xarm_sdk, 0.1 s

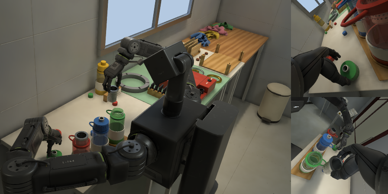R 401 -146 1065, 2 -1 -100, 18 98 0, 43, tips 13 10 104, 20 67 105, 5 66 105, -8 35 47, -18 35 42. L 473 138 866, -1 0 -100, -33 94 0, 69, tips 13 2 104, 20 -80 106, 5 -80 105, -8 -34 56, -18 -33 50. Base. Camera -254 817 1736, 39 -77 -51, -85 -52 13
right.set_servo_cartesian([400.6, -146.1, 1064.7, -179.8, 1.0, 169.9])
right.set_gripper_position(455)
right.move_thumb(12.5, 10.4, 104.3)
right.move_index(20.2, 66.5, 105.5)
right.move_middle(5.3, 65.8, 104.9)
right.move_ring(-8.0, 35.4, 47.3)
right.move_little(-18.2, 34.8, 42.5)
left.set_servo_cartesian([473.1, 137.6, 865.6, 179.8, -0.3, -160.5])
left.set_gripper_position(727)
left.move_thumb(12.5, 1.5, 104.5)
left.move_index(19.5, -80.0, 105.6)
left.move_middle(5.4, -80.0, 105.4)
left.move_ring(-8.1, -33.9, 55.6)
left.move_little(-17.6, -33.2, 49.8)
base.move(0.0, 0.0, 0.0)

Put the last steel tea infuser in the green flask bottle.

right.set_servo_cartesian([353.2, -125.1, 1068.9, -180.2, 0.3, 178.1])
right.set_gripper_position(302)
right.move_thumb(13.7, 29.3, 101.2)
right.move_index(19.1, 56.0, 104.2)
right.move_middle(5.2, 56.4, 102.8)
right.move_ring(-8.1, 35.1, 47.7)
right.move_little(-17.9, 34.8, 42.4)
left.set_servo_cartesian([472.4, 137.8, 861.4, 179.9, -0.1, -160.4])
left.set_gripper_position(724)
left.move_thumb(12.6, 1.4, 104.5)
left.move_index(19.5, -80.2, 105.5)
left.move_middle(5.3, -80.2, 105.4)
left.move_ring(-8.2, -33.9, 55.8)
left.move_little(-18.2, -33.3, 49.1)
